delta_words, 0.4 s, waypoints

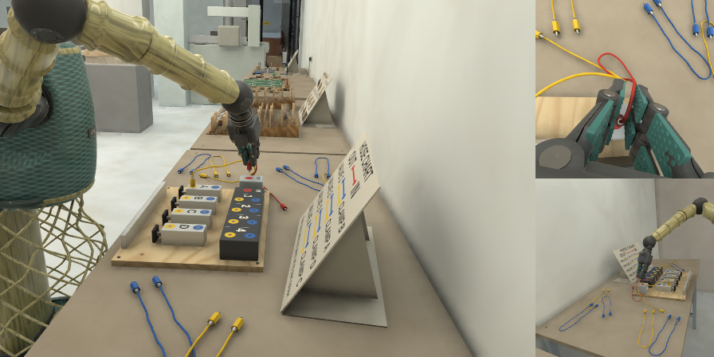R -39 366 1250, 15 83 53, 96 1 -29, 12. Base. Camera 501, 1 33 94, 100 -3 0

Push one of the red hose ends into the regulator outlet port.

R down 16 tipnear 4 tipleft 1 close 4 B500500500
